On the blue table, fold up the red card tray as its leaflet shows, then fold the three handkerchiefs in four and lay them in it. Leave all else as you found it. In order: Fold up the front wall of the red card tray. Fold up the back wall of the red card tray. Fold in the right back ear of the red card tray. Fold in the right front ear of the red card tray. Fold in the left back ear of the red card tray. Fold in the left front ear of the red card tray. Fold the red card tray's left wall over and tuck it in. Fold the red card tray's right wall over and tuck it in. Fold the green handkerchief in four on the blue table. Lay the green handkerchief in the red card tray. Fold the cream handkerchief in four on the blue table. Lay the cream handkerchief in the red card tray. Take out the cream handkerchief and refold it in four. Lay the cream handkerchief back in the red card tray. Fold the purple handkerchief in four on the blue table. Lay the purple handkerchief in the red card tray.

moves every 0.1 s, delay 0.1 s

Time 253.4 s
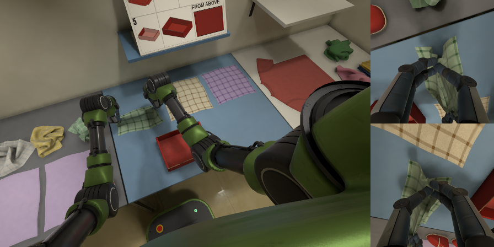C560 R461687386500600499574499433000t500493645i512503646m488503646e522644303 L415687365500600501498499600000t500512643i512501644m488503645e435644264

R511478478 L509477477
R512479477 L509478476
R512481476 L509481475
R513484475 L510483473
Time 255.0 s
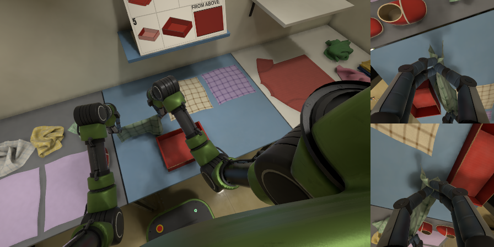C560 R470674367500600499574499433000t500493645i512503646m488503646e529650290 L424674345500600500498500600000t500512643i512501644m488503645e439651249

hold
hold
R501501501501501500500 L498501501
R500503503 L498503503
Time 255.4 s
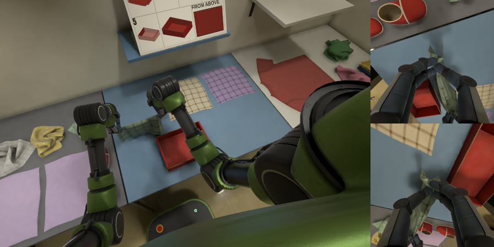C560 R470674367500600499574499432000t500493645i512503646m488503646e529650290 L424674345501600500498500600000t500512643i512501644m488503645e439651249

R498506506 L496505505
R497507509501500500500 L495508508500499501500
R496510511 L494510510
R496512512501500500500 L494512512
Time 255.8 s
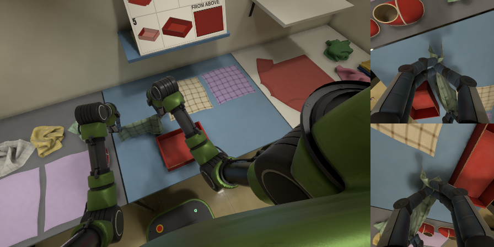C560 R469677370500600499573500432000t500493645i512503646m488503646e528650292 L423677348500600499498501600000t500512643i512501644m488503645e439650251

R495513513 L493513513
R495514513 L493514513
R495514513 L493514512
R495514513 L493514512
